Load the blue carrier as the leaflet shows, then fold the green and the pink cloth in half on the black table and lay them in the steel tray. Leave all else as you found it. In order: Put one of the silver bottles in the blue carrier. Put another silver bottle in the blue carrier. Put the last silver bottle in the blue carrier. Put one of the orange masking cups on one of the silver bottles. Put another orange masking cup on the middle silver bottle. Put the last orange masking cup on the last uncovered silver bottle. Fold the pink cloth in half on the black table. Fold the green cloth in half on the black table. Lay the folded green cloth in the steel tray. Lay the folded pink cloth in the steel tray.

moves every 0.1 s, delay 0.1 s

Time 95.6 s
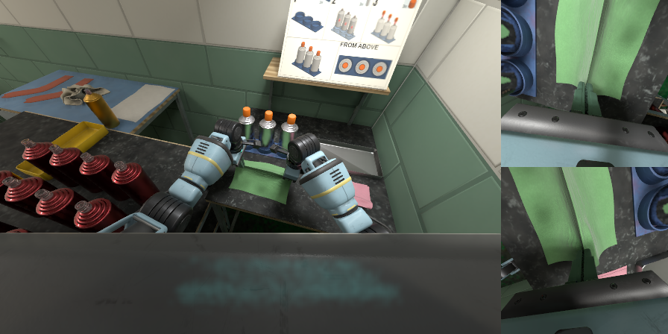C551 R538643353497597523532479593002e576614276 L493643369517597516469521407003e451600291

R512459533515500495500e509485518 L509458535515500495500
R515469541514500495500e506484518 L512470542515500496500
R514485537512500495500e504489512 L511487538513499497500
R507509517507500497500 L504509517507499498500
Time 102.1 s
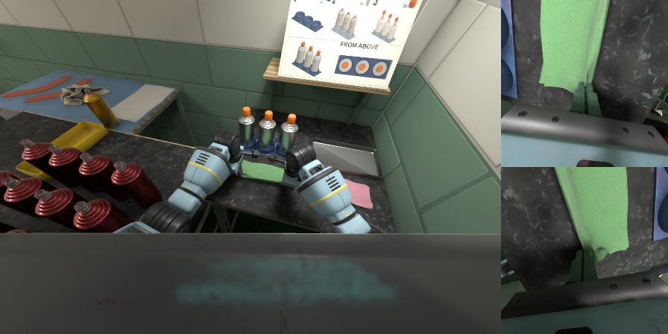C551 R537653349495598520528482594002e576616272 L491653363515598514472517406003e449606286

R506459507515499495500e512497501 L506459508515499495500
R509456512516499495500e513494505 L509456513516499495500
R510456514515500495500e511492508 L512456515515500496500
R510462513512500496500 L511462514513500496500
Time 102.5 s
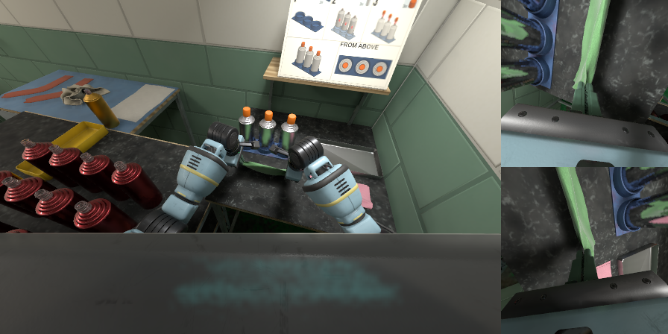C551 R540635353501591541526460588002e581615273 L493635367521591535474540412003e447609283

R508471511509500497500 L508471510510500497500
R505485506505500498500 L504486505
L502495502
L500500500500500500500
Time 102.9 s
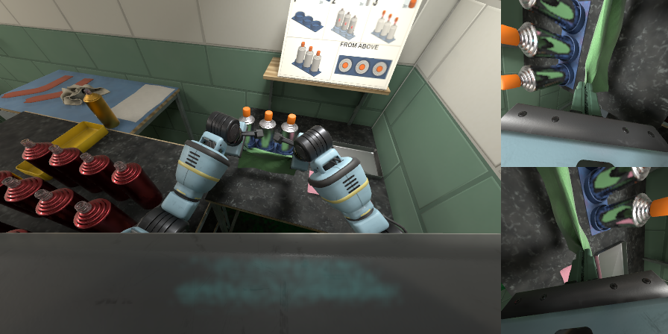C551 R543623358505584553524447581002e583612276 L497622372525584547476553419003e448608285

hold
hold
L500501500
hold
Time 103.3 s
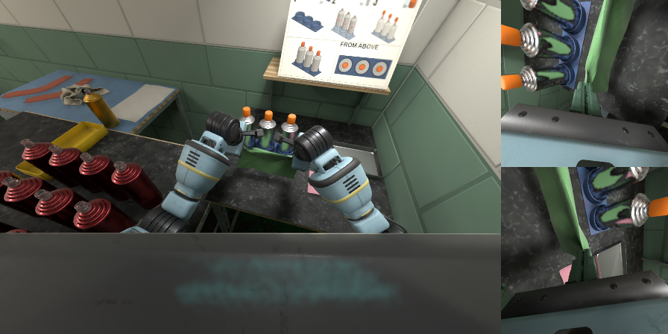C551 R543623358506584553524447581002e583612276 L497622372525584548476553419003e448608285

hold
hold
hold
Re489506495
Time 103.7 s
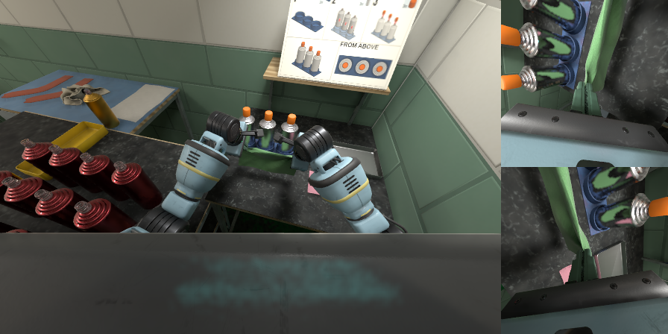C551 R543623358506584553524447581002e583612276 L497622372525584547476553419003e448608285

Re477512491
Re473512490
Re472511490
Re472508490
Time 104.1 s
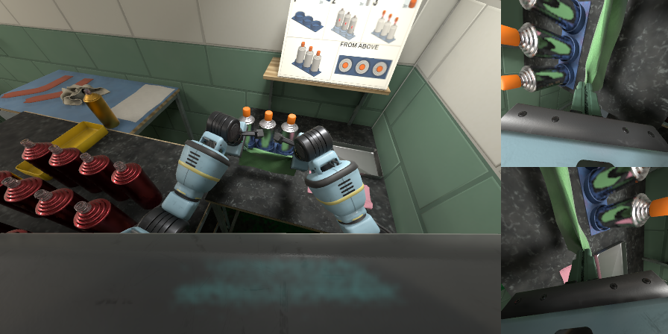C551 R543623358505585553524447582002e576616272 L497623371525584547476553418003e448608284

hold
hold
hold
hold
